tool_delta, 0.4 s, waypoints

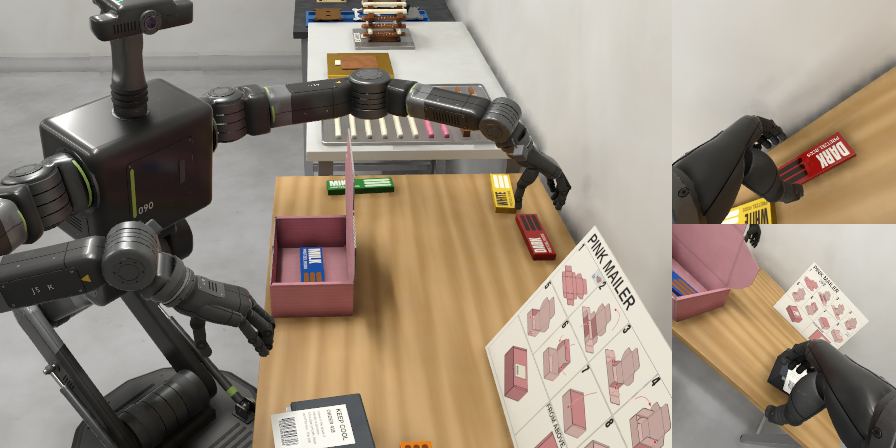R -152 725 808, 8 100 1, 98 -8 20, 66, tips 15 6 124, 21 88 125, 4 87 125, -13 88 121, -28 90 109. L 444 809 1356, 0 100 0, -100 0 -4, 72, tips 15 -3 124, 21 -90 125, 4 -91 125, -13 -90 121, -26 -90 109. Base. Camera 896, 0 54 84, 100 0 0

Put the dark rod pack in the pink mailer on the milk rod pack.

R500500500500500500501t500500500i500500500m500500500r500500500l500500500 L513498554500500502492t500497500i500504500m500503500r500506500l499503500 B500500500
